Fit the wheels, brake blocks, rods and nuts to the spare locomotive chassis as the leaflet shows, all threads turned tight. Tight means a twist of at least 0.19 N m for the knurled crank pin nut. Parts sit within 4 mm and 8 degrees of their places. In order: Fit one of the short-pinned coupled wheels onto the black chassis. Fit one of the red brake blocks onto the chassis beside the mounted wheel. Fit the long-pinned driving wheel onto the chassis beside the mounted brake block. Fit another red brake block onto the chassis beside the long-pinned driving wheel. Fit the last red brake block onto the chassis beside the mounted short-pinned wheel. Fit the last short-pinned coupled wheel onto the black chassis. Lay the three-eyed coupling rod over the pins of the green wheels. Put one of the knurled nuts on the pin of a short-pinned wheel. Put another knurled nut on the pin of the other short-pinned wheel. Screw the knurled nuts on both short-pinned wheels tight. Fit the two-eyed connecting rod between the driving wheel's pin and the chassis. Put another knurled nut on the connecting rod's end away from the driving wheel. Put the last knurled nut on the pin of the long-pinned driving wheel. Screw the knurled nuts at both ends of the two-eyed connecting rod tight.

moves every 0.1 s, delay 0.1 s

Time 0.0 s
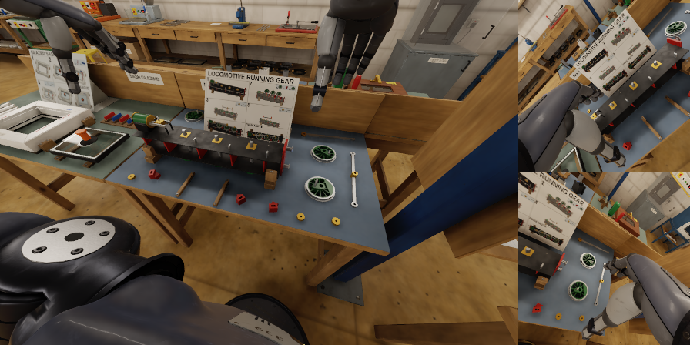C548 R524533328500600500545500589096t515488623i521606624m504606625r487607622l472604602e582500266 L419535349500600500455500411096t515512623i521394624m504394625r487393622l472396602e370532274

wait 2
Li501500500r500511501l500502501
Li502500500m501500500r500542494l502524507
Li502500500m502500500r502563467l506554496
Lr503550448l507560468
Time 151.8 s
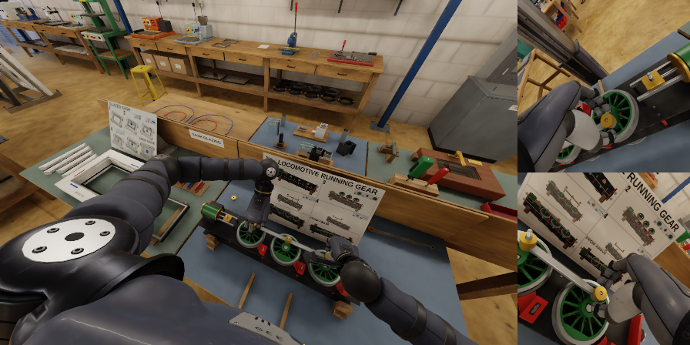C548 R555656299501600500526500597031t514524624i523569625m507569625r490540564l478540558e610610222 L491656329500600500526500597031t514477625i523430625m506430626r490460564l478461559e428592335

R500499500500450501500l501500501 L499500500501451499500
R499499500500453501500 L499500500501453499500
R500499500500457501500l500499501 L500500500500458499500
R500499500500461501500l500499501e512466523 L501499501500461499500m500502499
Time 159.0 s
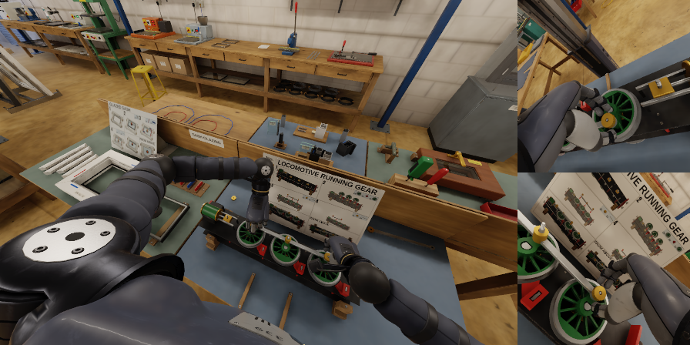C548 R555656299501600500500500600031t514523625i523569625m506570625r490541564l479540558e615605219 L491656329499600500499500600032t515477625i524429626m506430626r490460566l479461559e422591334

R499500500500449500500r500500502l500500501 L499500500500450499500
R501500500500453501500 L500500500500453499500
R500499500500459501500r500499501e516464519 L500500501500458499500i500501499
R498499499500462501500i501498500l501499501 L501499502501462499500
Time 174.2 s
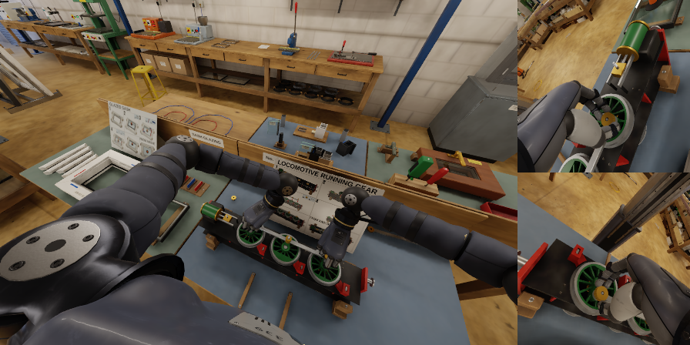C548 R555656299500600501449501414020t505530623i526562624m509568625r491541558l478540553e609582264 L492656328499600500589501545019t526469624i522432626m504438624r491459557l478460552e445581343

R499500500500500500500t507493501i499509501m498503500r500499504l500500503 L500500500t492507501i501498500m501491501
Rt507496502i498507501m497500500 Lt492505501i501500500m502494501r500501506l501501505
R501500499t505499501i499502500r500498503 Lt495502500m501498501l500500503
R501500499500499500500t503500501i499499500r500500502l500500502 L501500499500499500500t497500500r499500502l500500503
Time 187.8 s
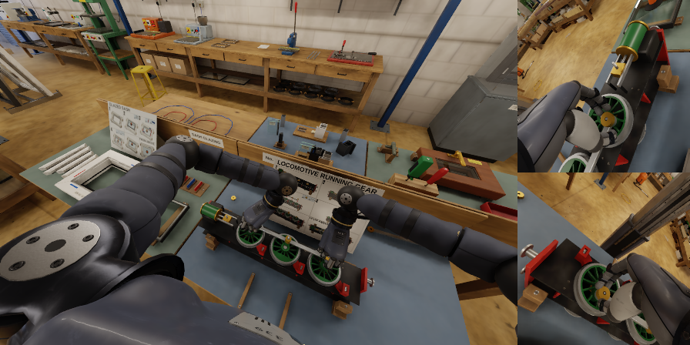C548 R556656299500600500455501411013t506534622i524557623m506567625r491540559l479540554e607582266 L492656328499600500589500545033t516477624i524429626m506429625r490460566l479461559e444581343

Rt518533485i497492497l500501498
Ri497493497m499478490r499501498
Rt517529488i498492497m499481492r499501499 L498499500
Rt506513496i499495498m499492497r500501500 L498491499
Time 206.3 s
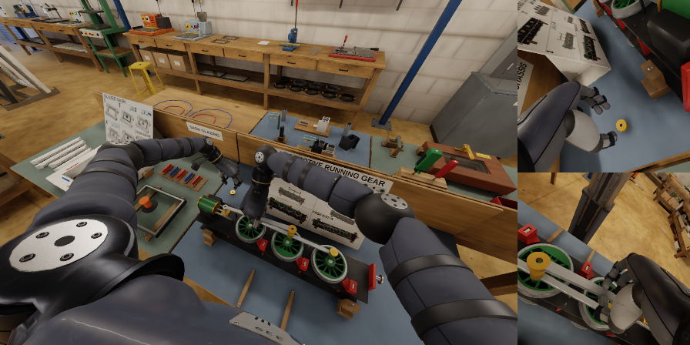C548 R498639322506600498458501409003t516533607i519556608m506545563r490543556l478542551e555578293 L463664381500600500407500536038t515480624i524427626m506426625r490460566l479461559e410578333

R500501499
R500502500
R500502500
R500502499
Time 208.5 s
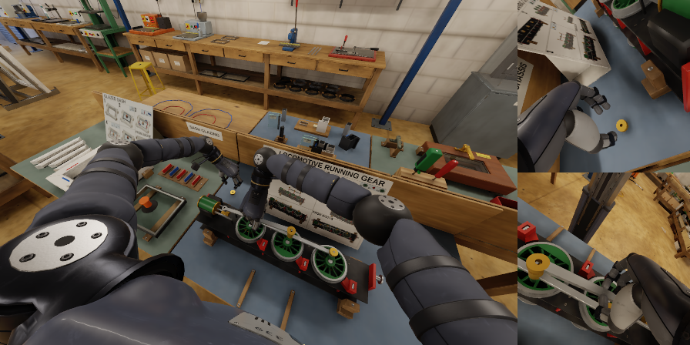C548 R497641322506600498458501409003t516533607i519556608m506545563r490543556l478542551e555579293 L463664381500600500407500536038t515480624i524427626m506426625r490460566l479461559e410578333

hold
hold
R499502500t502512493i503484488 L500510499
R499506500t502510494i503486489 L501520499500500499500
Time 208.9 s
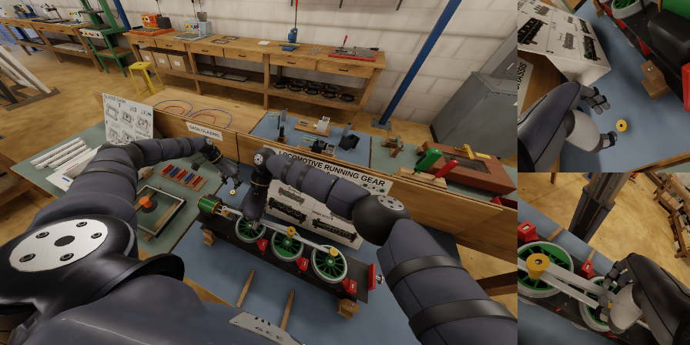C548 R497641322506600498458501409003t516533607i519556608m506545563r490543556l478542551e554579293 L463666381500600500407500536038t515480624i524427626m506426625r490460566l479461559e410579334

R499508500t502509495i503487490 L501525499
R499506500t501508495i502487491 L500526500
R499505500500500499500t501507496i502488492 L501523500
R499504500t501506497i502491494 L500517500
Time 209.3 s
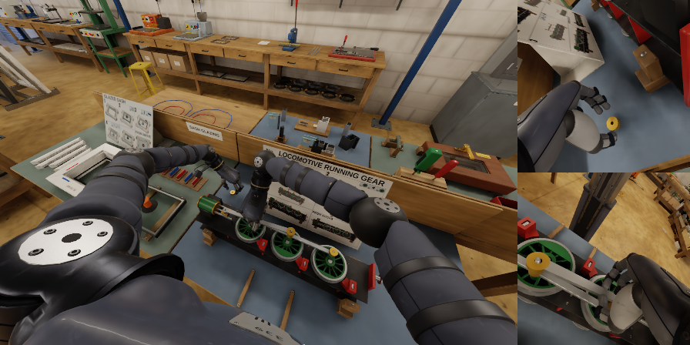C548 R497644322507600498459501409003t517533607i520556608m506545563r490543556l478542551e553581292 L464676381501600500407501536038t515480624i524427626m506426625r490460566l479461559e416586334

R500502499500500500500t500502499i500497498 L499511499500500500500
R500501499t499499500i498501501 L500506499
Rt499498500i499502500 L501502500
Rt499496500i499504500 L501502500
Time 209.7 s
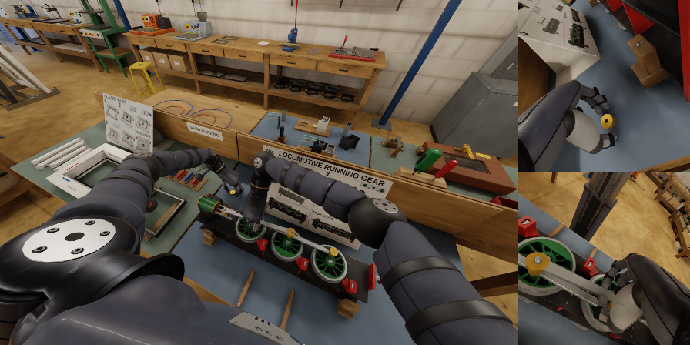C548 R497644322507600498459501409004t517532607i520557608m506545563r490543556l478542551e553581293 L464679381500600500407500536039t515480624i524427626m506426625r490460566l479461559e418588334

Rt499496500i498505500
R500500500t500493500i498509500m500499505r500498504l500499501 Lt500495500i500505500m500504500
Rt501496499m500498507r500499503l501498506 Lt499494500
Rt501500499m500498507r500498507l500499504 Li500506500m500505500
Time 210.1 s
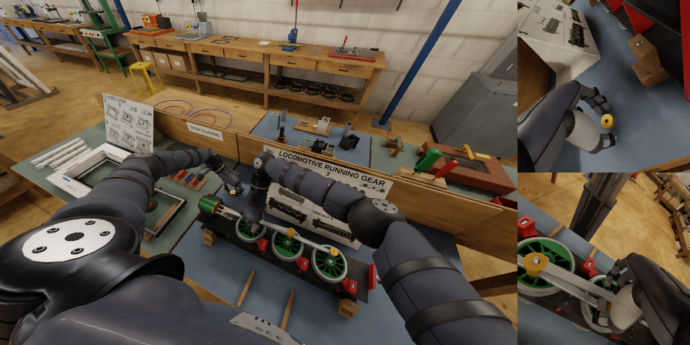C548 R497645322507600498459501409015t517525607i517566608m506544567r490542559l478540553e553581293 L464679382500600500407500536034t516479625i524430626m506429625r490460566l479461559e418588334

Rm500500506r500499504l500499502 Lt499494500i500506500m500505500
Rm500500504r500500504l500500502 Lt500494500i500506500
Rm500500503r500500502 Lt500493499i500506499m500505500
Rr500500502 Lt500493499i500506499m500505500
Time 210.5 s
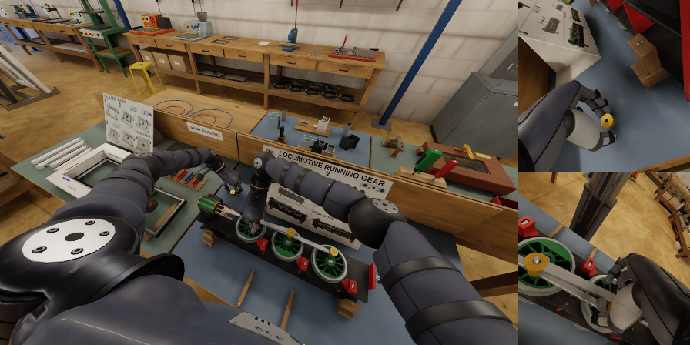C548 R497644322507600498459501409014t517526606i517567608m506543573r490541563l478540557e553581293 L464679382500600500407500536026t515476625i524436626m506434625r490460566l479461559e418588334

Rr500500502l501500502 Lt500493499i500505500m500505500
Rr500500502 Lt500499499i499499500m500505500
Rr500499501 Lt500499500m500505500
Lt500494499i499503499m500501499
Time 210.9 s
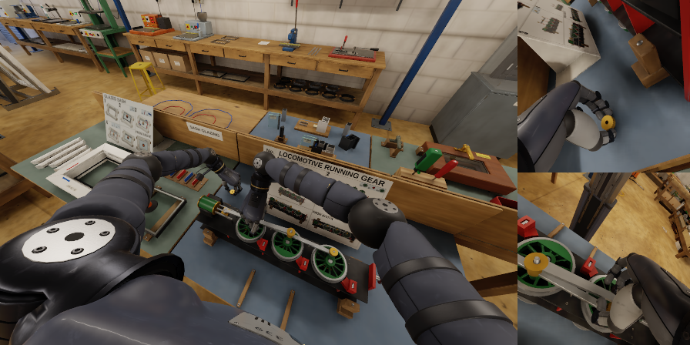C548 R497644322507600498459501409014t517527606i517567608m506543574r490541566l479540559e553581292 L464679382500600500407500536021t515475625i524439625m506440626r490460566l479461559e418588334

Lt500486497i499507499m500502498r500500498l500499498
Rl500499501 Lt501480495i499509498m500505497r500500497l501500497
L500502499t501479494i499509497m500507497r500500497l501499497e501498501
R500497500 Lr500500497l501499497
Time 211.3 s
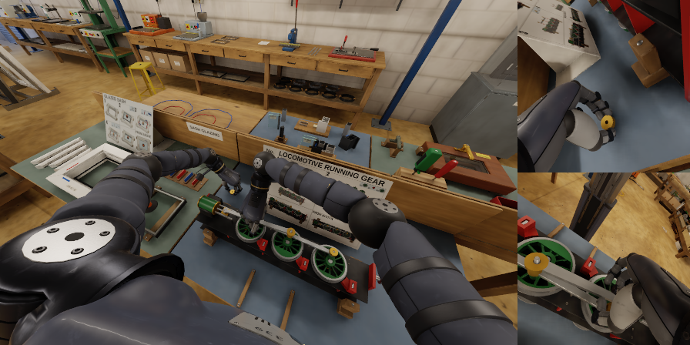C548 R497644322507600498459501409014t517527606i517567608m506543574r490540566l479539559e553581292 L464679382500600500407500536018t515473624i524440625m506440625r490460564l479461557e418588334

R500486500500500501500 Lt502481495r500500497
R501472500501500502500 Lr500500497l500500498
R501458500501500504500e516480505 Li498509497r500500497l500500498
R501451500501500504500e517475504
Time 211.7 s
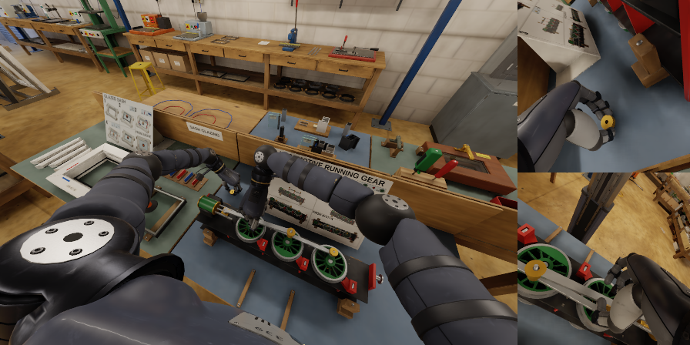C548 R497633322503600499458500409014t517527606i517567608m506543574r490540566l479539560e558576294 L464679382500600500407500536017t515473624i524441625m506440625r490460560l479460554e418587334

R501453500501500503500 Lr500499497l500499498
R500461500e507477503 L501502499
R500472500e502476504
R500483501e502484501 Lr499499499l500499499
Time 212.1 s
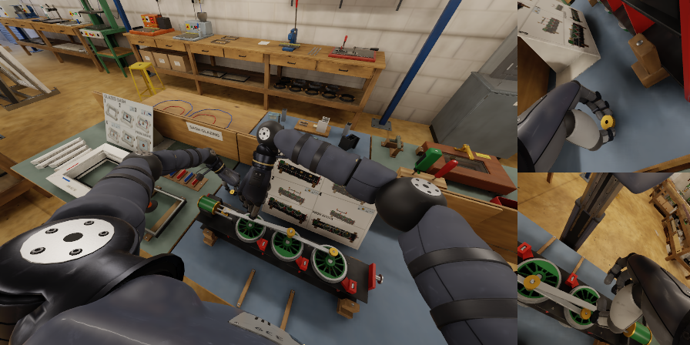C548 R497615322501600500459500409014t517527606i517567608m506543574r490540566l479539560e562565295 L464679382500600500407500536017t515473624i524441625m506440625r490459557l479459552e418587334

R500492501500500500500
hold
Lt503482495r500498499
hold
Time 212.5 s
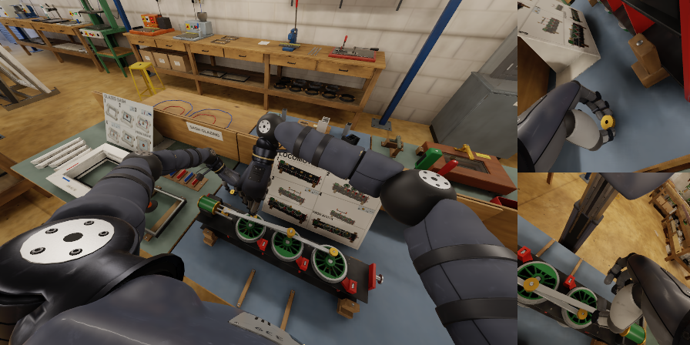C548 R497613322501600500459500409014t517527606i517567608m506543574r490540566l479539560e562564295 L464679382500600500407500536017t515473624i524441625m506440625r490458556l478458551e418587334

hold
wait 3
R500501501
hold
hold
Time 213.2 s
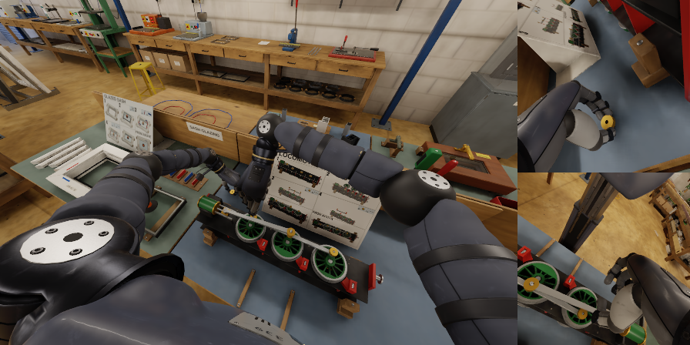C548 R497614322501600500459500409014t517527606i517567608m506543574r490540566l479539560e562564295 L464679382500600500407500536017t515473624i524441625m506440625r490457556l478458551e418587334

hold
L501490498
L501477496500498500500
L503465489500492500500
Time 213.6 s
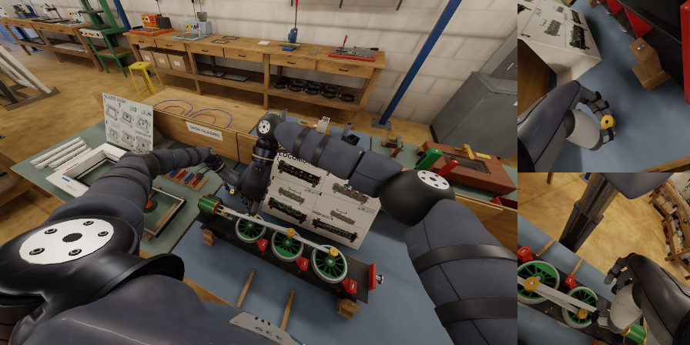C548 R497614322501600500459500409014t517527606i517567608m506543574r490540566l479539560e562564295 L464676381500600500407500536017t516472624i524440625m506440625r490457556l478458551e417586334

L504459478500487500500
L506452470500483500500e455462482
L507448465499480499500i498511497
L508448460499478499500
